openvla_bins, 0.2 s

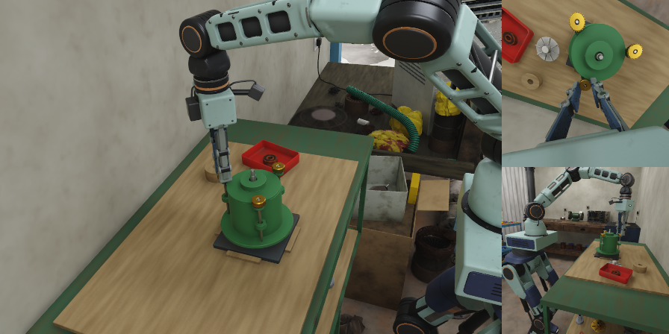R -58 3 894, 7 82 57, 28 53 -80, 25. Base. Camera 683, -7 -82 -57

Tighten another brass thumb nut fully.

128 128 128 128 127 128 73 128 128 128
